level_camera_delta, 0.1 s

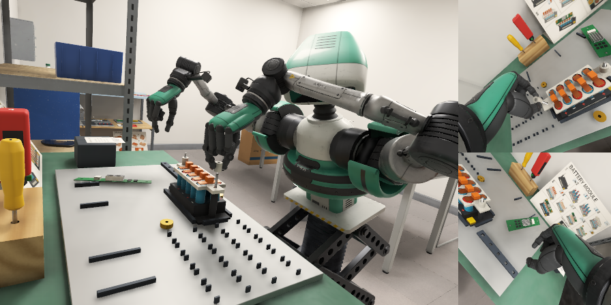R -188 166 892, 0 100 1, -61 1 -79, 14, tips 15 27 124, 16 67 125, 7 44 74, -10 40 66, -21 39 60. L 0 169 591, -2 100 -2, 85 3 53, 3, tips 15 -34 124, 17 -59 125, 7 -45 62, -10 -43 56, -22 -42 51. Base. Camera 313, 3 24 97, 99 -13 0

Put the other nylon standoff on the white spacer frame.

R500500500500500500501t500500500i500500500m500500500r500500500l500500500 L500500500500500499497t501492497i501507498m500500501r500500500l500500500 B500500500
